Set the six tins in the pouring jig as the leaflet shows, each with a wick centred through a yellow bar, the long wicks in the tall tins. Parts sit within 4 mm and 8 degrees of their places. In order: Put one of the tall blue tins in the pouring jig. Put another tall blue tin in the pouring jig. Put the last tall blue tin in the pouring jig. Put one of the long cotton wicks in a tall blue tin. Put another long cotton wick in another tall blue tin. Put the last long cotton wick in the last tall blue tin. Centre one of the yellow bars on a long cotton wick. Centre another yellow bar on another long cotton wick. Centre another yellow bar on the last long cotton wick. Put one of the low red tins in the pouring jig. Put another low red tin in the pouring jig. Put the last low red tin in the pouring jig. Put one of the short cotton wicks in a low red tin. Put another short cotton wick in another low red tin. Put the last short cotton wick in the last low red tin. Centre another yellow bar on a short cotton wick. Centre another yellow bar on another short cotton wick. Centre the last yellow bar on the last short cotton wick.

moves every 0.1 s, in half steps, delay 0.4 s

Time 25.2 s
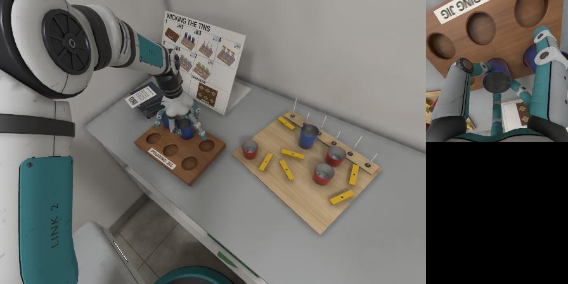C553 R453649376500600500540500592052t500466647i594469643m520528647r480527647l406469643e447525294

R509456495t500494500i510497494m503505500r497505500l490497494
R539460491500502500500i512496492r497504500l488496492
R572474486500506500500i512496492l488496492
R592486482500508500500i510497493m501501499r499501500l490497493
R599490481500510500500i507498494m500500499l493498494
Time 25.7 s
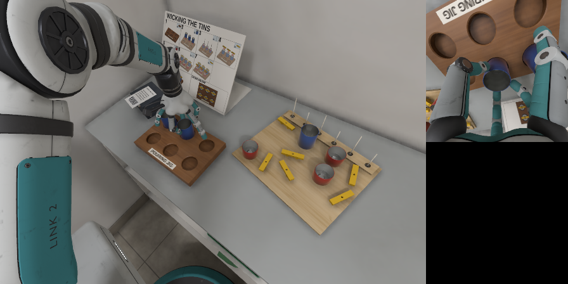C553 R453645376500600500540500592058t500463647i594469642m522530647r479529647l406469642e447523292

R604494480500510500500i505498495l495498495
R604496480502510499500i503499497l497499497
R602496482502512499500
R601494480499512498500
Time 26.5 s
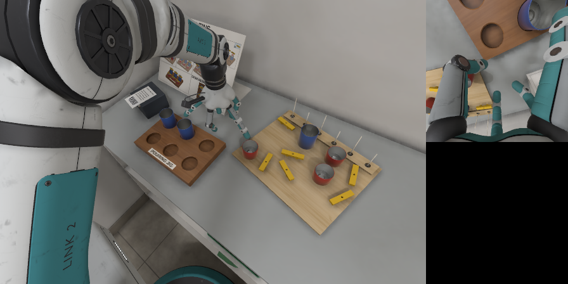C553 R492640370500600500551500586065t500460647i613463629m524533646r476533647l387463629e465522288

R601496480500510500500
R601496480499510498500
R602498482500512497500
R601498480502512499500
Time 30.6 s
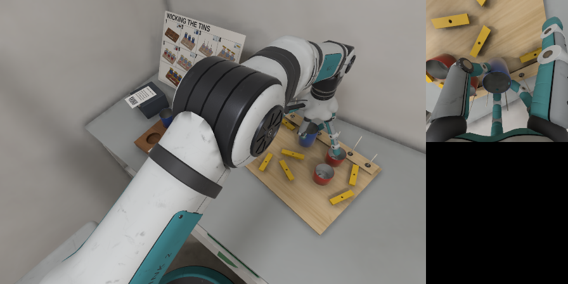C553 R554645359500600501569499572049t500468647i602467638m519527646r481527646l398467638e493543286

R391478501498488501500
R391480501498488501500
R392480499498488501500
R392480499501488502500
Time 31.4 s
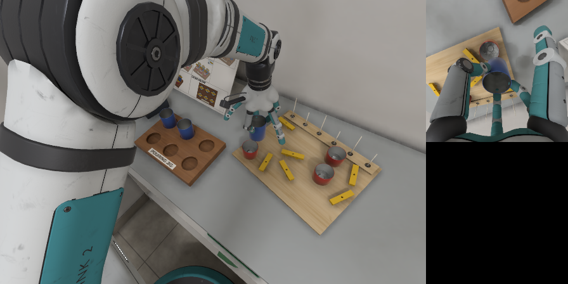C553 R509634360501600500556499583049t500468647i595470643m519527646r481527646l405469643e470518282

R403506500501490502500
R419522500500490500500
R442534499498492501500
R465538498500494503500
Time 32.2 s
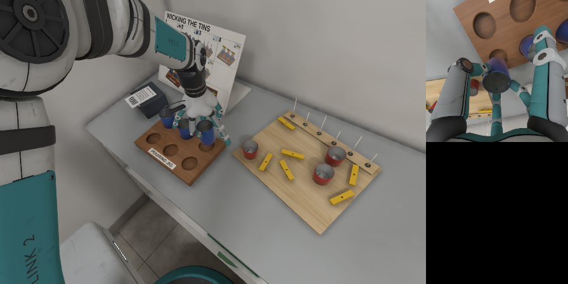C553 R472639361500600500543500590049t500468647i595470643m519527647r480526647l405469643e455513282

R500498497
hold
hold
R499512498
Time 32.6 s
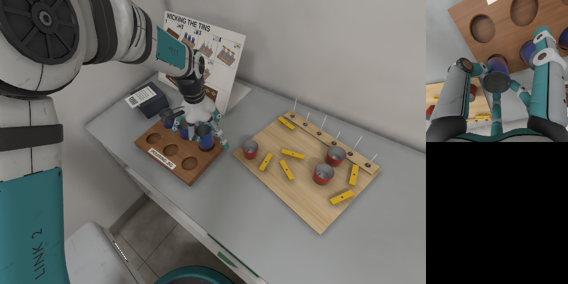C553 R471642361500600500542500591049t500468647i595470643m519527647r480526647l405469643e455515283

R497526497
R497528497
R499522498
R500514497
R500506497
hold
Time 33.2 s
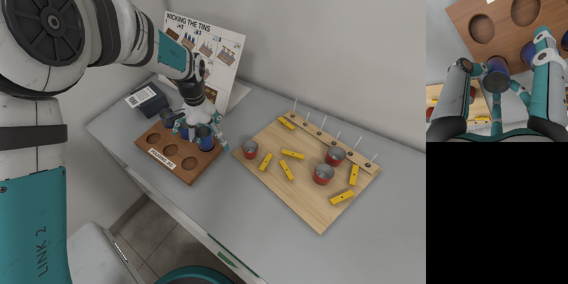C553 R471646361500600500542500591049t500468647i595470643m519527647r480526647l405469643e455517286

hold
hold
R500496497t500503499m499498499r501498499
Rt500499500m500499500r500499500
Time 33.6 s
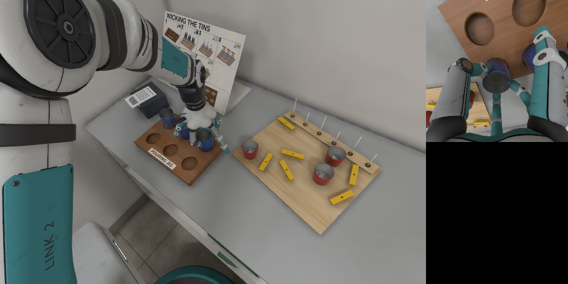C553 R471649361500600500542500591049t500468647i595470643m519527647r480526647l405469643e455518287

Rm500501500r500501500
Rm501501500r499501500
Rt500499500
R500492497m501501500r499501500
R502472499t500496500m502503500r498503500
R504456499
R503466497i508497495l492497495
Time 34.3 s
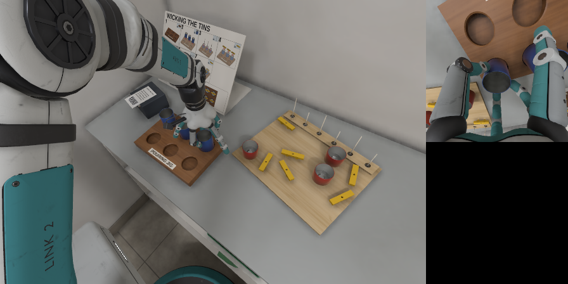C553 R471649361500600500542500591053t500466647i595470643m520528647r479528647l405469643e455518287

R502486496i512496492m501501500l488496492
Ri514495490l488496492
Rl491497493
R506496500t500502500i508497493m499498500r502498500l492497493
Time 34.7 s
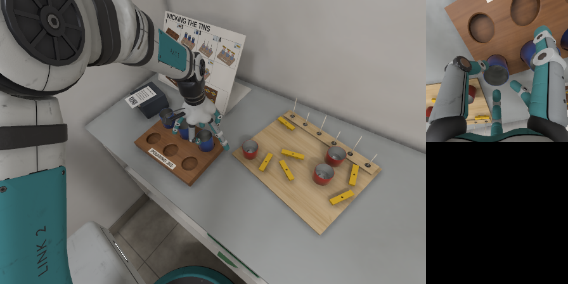C553 R472642361500600500542500591059t500462647i596469642m521530647r477530647l404469642e455515284

R536488512504498499500t500506500m497495500r504496500
R569478523506496498500t500509500m495492500r506493500
R591476528505496496500t500511500m493491500r507491500
R598480530506496495500t500511500m493490500r507490500l499500499
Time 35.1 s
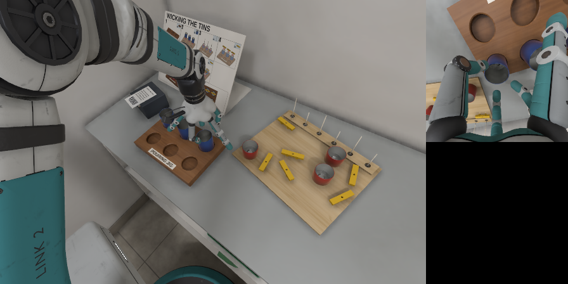C553 R472642362500600500542500591059t500462647i609464632m522530647r477530647l392465633e455515284

R600484531506496495500t500511500m493490500r507490500
R600486531508494494500t500502499m498498499r502498499
R600486531508494494500t500506497i498501502m496495497r504495497l501500501
R600486531506496495500t500503500i500500499m498497500r502497500l498499498
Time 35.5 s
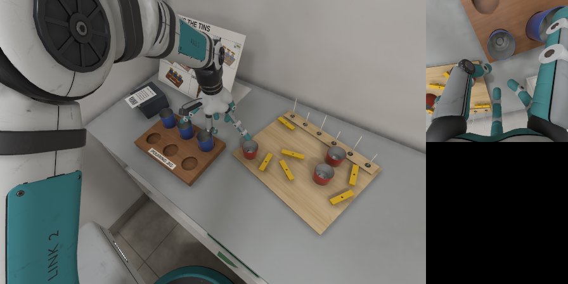C553 R490638368502600504539495592037t500474647i612463630m516521647r484522647l388463630e462518285

R600486531506496495500t500501500i500500499m499499500r501499500
R600486531508494494500t500502499i499500501m498498499r502498499l500501500
R600486531508494494500t500500501i502500499m499499500r500499500l499500499
R598488532508496494500t500501500m500499500r500499500
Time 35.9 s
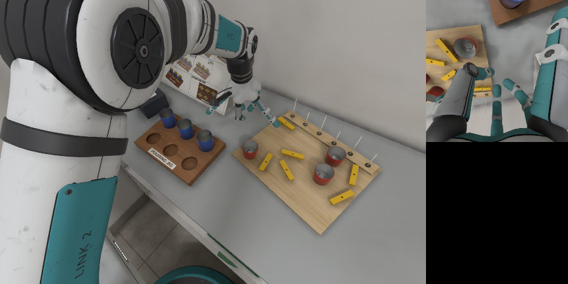C553 R512635376505599509536490593022t500481645i611464631m511515646r489516646l389464631e471525288

R593492529506496495500t500503499i498501502m499498499r501498499l502500501
R584494526506496495500t500505498i495502505m498496498r503496498l506502505
R571500522506496495500t500499500i500500499m500501500r500501500l499500499
R557504518t500501500i501499499m499499500r501500500l499500499
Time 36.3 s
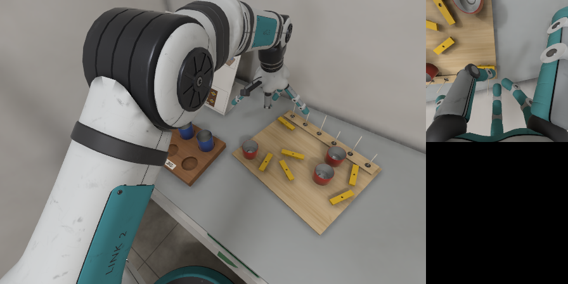C553 R533633383509599513531484594020t500482646i613464629m510514646r489514646l388464630e480536291

R537510510505498496500t500502499i498500502m499499499r501499499l504501503
R521512503t500503499i494502505r501498499
R508506501i494502505m499498499l506502505
R502502499i494502505l506502505
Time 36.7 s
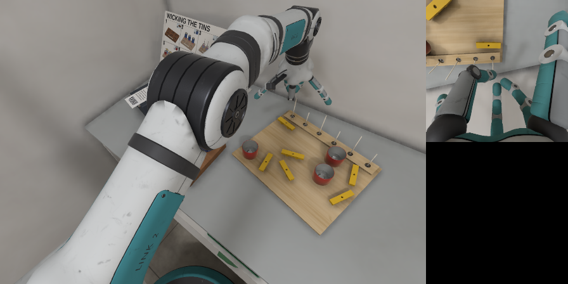C553 R549633389511598517528481594017t500483645i611464631m509513645r491513645l389464631e488551294

R500500497i494502505l506502504
Ri494502504l506502504
Ri497501502l506502504
Rt500496502i511496490m502504502r498503502l487496490
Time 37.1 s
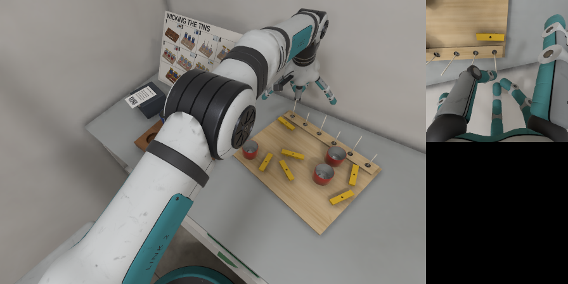C553 R552635390512598518528479594012t500486644i605466636m508511644r492512644l396466636e489555295

Rt500499501i511496491m501501501r499501501l488496491
Rt500502500i503499498m500499500r500499500l495498497
R499500496i494502505m499498499r501498499l505502504
R499514496t500498501i503499497m501502501r499501501l496499497
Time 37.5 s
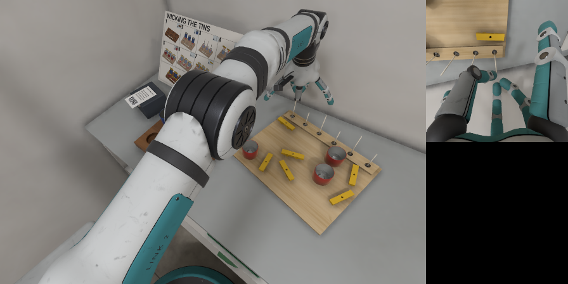C553 R552635390512598518528479594012t500486644i602467638m508511644r491512644l400467639e489555295

R497528497t500496502
R497534497m502503502r499502502
R499526498
R500516497
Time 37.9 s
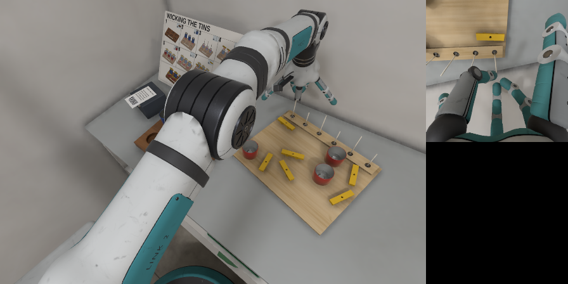C553 R552637390512598518528479594012t500487645i605465636m508511645r491512645l394466635e489555295

R500506497
hold
R499498496
hold
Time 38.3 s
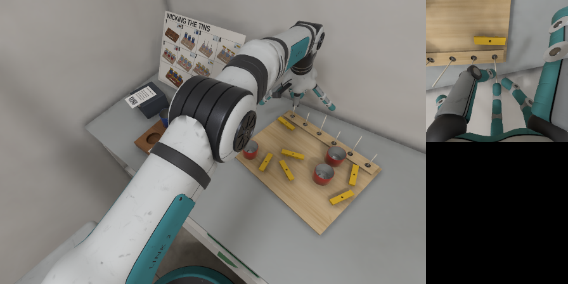C553 R552643390512598518528479594018t500483647i612463629m510514646r490514647l389464631e489558296

hold
Rt500502500m499499500r501498500
Rt500505500m497496500r503496500
Rt500505500r503496500
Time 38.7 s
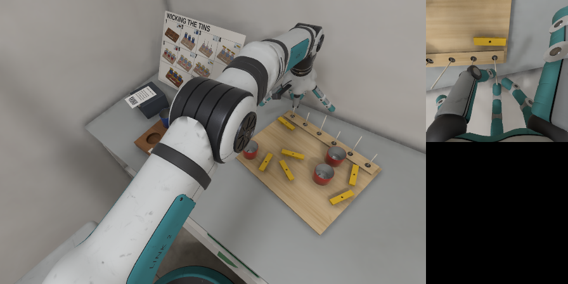C553 R552644390512598518528479594018t500483647i612463629m510514647r490514647l389464631e490558296

Rt500505500m497496500r504495500
Rt500505500m497496500r504495500
Rt500505500m497496500r504495500
Rt500505500m496495500r505494502
Rt500505500m495494502r505495501
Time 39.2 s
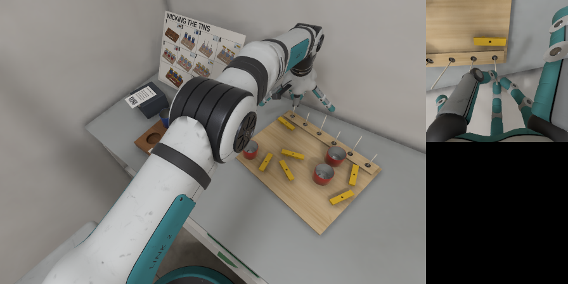C553 R552643390512598518528479594009t500488647i612463629m508511647r492510647l389464631e490558296

Rt500502498i500500501m496496499r504495497l499499499
Rt500502498i497501503m498497496r503495494l501500500
Ri496502504m498497494r502497495l502500501
Ri494502505m499499496l502501502
